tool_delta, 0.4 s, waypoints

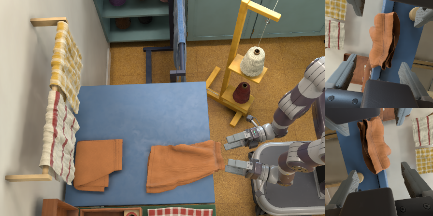R 211 1455 472, -96 0 -27, 0 -100 0, 86. L 207 1453 374, -98 0 21, -1 100 0, 86. Base. Camera 2246, -4 91 40, 100 5 0

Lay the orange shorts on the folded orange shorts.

R494502550500500500500 L490500559 B500500500
